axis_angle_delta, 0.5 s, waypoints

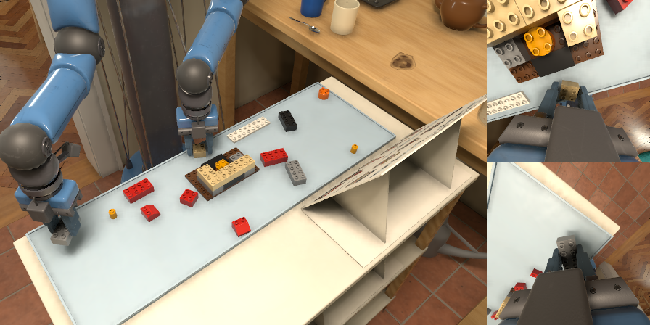R 398 -469 94, 0 0 -100, -72 -70 0, 30. L 327 -102 28, 0 0 -100, -50 -86 0, 40. Base. Camera 974 -502 804, -51 44 -74, 63 78 3

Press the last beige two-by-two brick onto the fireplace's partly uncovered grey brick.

right gripper: 0.1
left position: 0.0 0.0 0.0; rotation: -0.73 -0.57 -0.39 0.1; gripper: 0.0
base: 0.0 0.0 0.0
